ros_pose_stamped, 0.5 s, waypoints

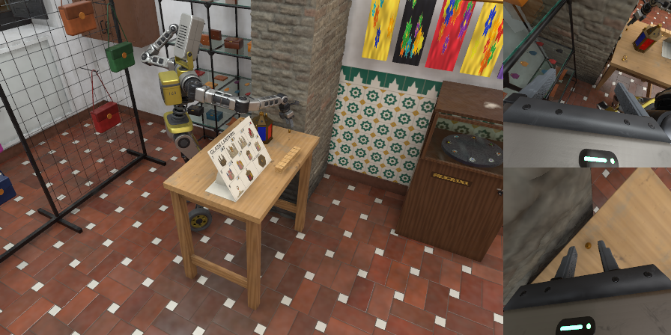R 625 -344 68, 34 5 -94, 14 -99 0, 40. L 205 335 406, 66 -41 -63, -58 -81 -9, 110. Base. Camera -317 -2187 1223, 28 76 -59, 94 -35 -1
right_pose: {position: {x: 0.6254, y: -0.3440, z: 0.0679}, orientation: {x: -0.982, y: -0.068, z: -0.174, w: 0.014}}
right_gripper: {position: 0.0396}
left_pose: {position: {x: 0.2047, y: 0.3347, z: 0.4059}, orientation: {x: 0.854, y: -0.294, z: 0.419, w: 0.094}}
left_gripper: {position: 0.1100}
base: {forward: 0.0000, left: 0.0000, turn_left: 0.000}

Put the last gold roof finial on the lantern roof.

right_pose: {position: {x: 0.6247, y: -0.3429, z: 0.0201}, orientation: {x: -0.982, y: -0.067, z: -0.174, w: 0.014}}
